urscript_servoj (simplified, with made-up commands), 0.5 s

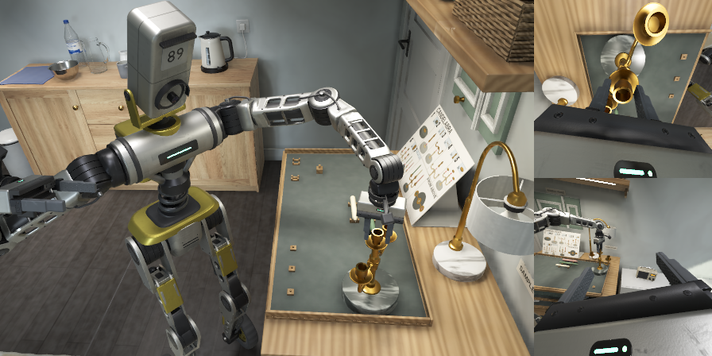R joints -40 54 95 135 -40 62 -41, 260 -298 521, 69 72 -7, 69 -63 36, 110. L joints 106 34 -117 62 110 -81 143, 570 283 244, 0 0 -100, -86 -50 0, 41. Torso joints 471. Base. Camera 992 -391 983, -64 50 -58, 64 76 -6
right: servoj([-0.6928, 0.9440, 1.6592, 2.3631, -0.6959, 1.0854, -0.7120])
right: rq_move(0)
left: servoj([1.8570, 0.5991, -2.0400, 1.0750, 1.9251, -1.4222, 2.4916])
left: rq_move(159)
set_torso([0.471])
set_base([0.000, 0.000, 0.0000])

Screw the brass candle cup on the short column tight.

left: servoj([1.8524, 0.6008, -2.0315, 1.0727, 1.9211, -1.4259, 2.4471])
left: rq_move(239)
